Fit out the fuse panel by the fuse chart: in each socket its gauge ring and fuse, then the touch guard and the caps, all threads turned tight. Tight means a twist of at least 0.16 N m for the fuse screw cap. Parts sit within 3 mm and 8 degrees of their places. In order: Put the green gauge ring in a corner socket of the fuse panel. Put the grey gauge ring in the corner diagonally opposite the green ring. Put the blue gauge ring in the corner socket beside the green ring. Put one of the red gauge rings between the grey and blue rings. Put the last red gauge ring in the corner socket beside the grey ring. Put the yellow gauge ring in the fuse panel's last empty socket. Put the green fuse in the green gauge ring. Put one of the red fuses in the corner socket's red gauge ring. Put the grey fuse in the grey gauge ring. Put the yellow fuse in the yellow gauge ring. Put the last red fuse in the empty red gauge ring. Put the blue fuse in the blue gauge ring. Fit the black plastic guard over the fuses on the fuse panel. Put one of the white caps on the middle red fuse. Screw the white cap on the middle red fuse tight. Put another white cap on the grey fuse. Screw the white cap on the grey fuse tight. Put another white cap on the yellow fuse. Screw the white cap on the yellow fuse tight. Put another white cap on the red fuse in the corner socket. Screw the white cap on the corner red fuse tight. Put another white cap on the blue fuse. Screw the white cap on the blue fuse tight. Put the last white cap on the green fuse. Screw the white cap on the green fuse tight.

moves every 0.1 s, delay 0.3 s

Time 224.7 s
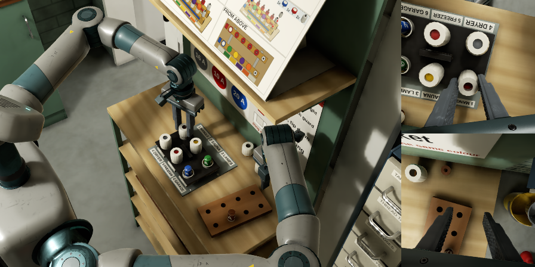C550 R546781425507600505554500416056e538713337 L482786490500600500434500575037e411718538

L500499500501571500500
L500499500500571500500e501504500
L500499500500570500500
L500499499500570499500
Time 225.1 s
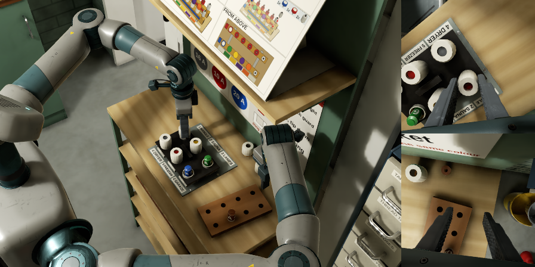C550 R546781425507600505554500416056e538713337 L482786491500600500511500599037e411719538

L500499499500570499500
L500499499500570499500e502503499
L500499499500570500500
L499499499500570499500
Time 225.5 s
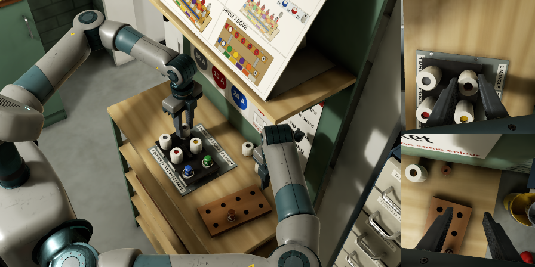C550 R546781425507600505554500416056e538713337 L482786491500600500575500567037e411720538

L499499499500571499500
L499499499500571500500
L499499499500571500500e502501499
L499499499500570500500
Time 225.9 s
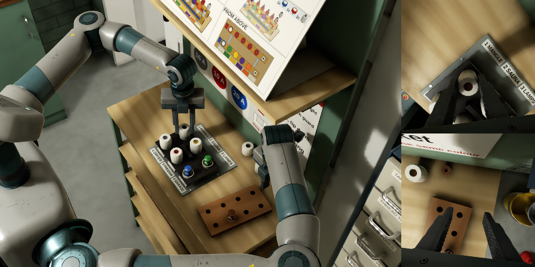C550 R546781425507600505554500416056e538713337 L482787491500600500599500490037e412721538

L499499499500568500500
L499499499500551500500
L499499499500529500500
hold
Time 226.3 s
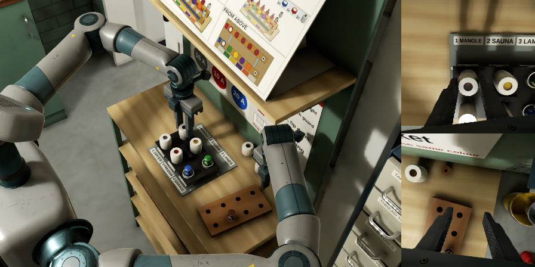C550 R546781425507600505554500416056e538713337 L482787491500600500559500419037e412722538

hold
hold
hold
L499499500500500499510
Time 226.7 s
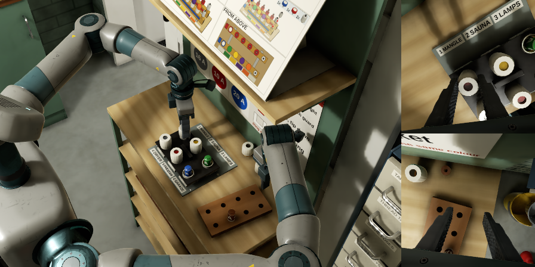C550 R546781425507600505554500416056e538713337 L482787491500600500517500402037e412723538

hold
hold
L499499500500500500500
L499499500500491500500
L499499500500470500500
